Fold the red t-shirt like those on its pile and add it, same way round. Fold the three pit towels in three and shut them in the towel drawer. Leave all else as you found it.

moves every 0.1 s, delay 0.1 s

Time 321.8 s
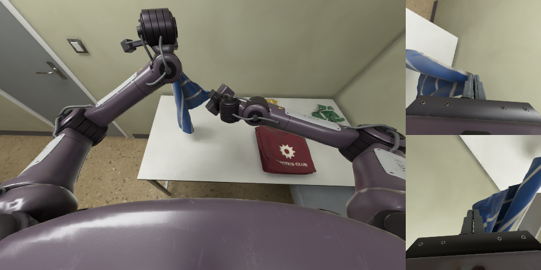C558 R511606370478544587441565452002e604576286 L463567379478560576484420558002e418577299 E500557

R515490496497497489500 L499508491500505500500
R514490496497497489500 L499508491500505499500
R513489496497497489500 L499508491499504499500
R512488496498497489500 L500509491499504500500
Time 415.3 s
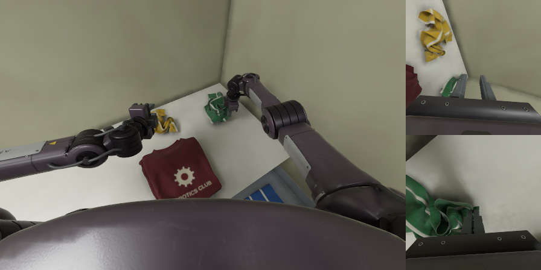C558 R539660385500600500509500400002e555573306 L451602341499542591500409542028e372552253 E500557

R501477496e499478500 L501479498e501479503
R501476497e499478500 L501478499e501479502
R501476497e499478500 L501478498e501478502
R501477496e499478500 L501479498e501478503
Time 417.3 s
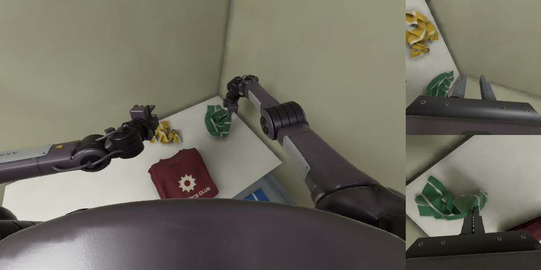C558 R539662385500600500509500400002e555575305 L451603341499542591500409542028e373554254 E500557

hold
R501487496504501501500e510512496 L499502499
R500477494507501501500 L496503499501500500500
R500474490508500500500 L495502499502500500500
R499470489510501501500 L494502499502500500500
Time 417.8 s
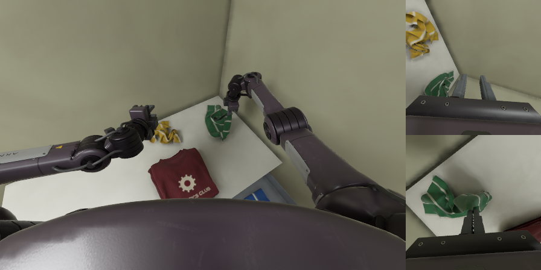C558 R539656384500600508509508401002e562584301 L449604341499542591500409542028e373554253 E500557

R499467490511501501500e512525485 L493503500502500500500
R499467491511501500500e503523486 L493503500
R498467492511501500500e493522486 L492503500502500500500
R497466493511501501500e479526482 L492502501502500500500
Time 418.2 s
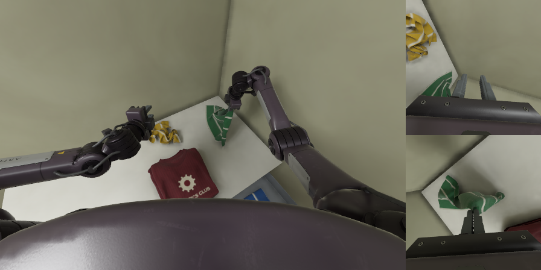C558 R538643382499597523507523403002e565593296 L446605342500540592500408540028e372555252 E500557

R498466493511501501500e471525481 L493503500502500500500
R499466492511501500500e473519483 L495503500
R499465493511501499500e479514485 L496503500502500501500e501506501
R499465493511501500500e485511487 L497503500e501507502
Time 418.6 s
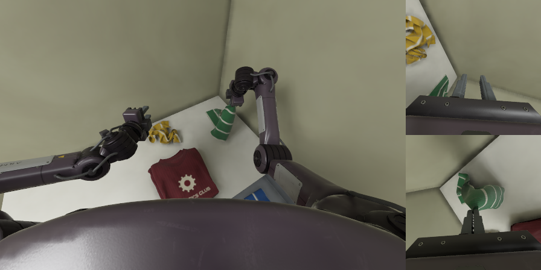C558 R537627379499591541506541409002e551605286 L442606343500537593500407537028e372556250 E500557

R499466493510501501500e491511488 L498504500501500500500
R498465494510501500500e497508490 L499502501502500500500
R497465494511501500500e502507492 L498503500502500500500
R498466494511501500500e505506494 L498503500502500500500
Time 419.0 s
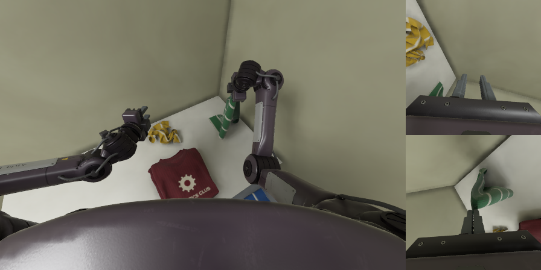C558 R536614377499585553504553415002e547609282 L441608344499535594500406535028e372557251 E500557

R498466494511500501500e506505496 L498503500
R497466494511500501500 L498503500502500500500
R497466494511501501500 L497503500
R498465494510501501500 L497503500501500500500
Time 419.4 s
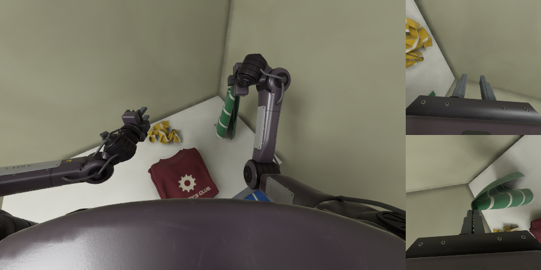C558 R534599375499575566503566425002e548611279 L439610345500532595500405532028e372558251 E500557

R498465494510500500500 L498503500502500500500
R497465494510500500500 L498503499
R496466494510500500500 L499502499
R496466493509500501500 L500501499501500500500
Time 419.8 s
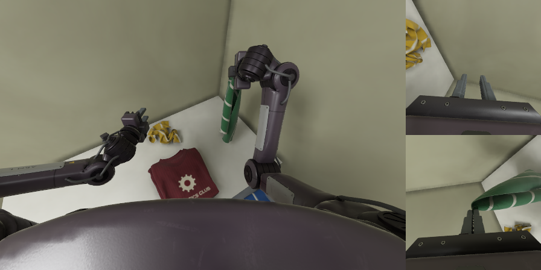C558 R532582373499562578502578438002e549610281 L437612346500531595500405531028e372559252 E500557

R496466493509500501500 L500501499502500500500
R496465493509501501500 L499501498e500506501
R496465493509501500500 L499501498501500500500e500506499
R495466492509500500500 L499501498501500500500
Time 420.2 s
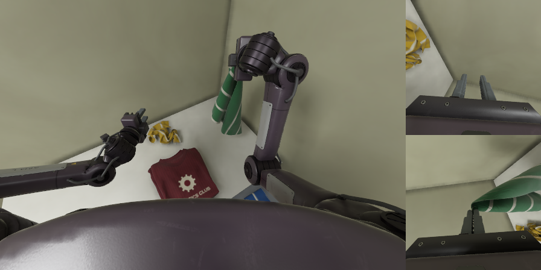C558 R530567371499551586501586449002e548607284 L437612346500529596500404529028e372560251 E500557

R496465492509500501500 L499501499502500500500
R496466493509500501500 L500501499
R496465493509500500500e504487513 L500501499
R496465492509500500500e504486513 L500501498501500501500
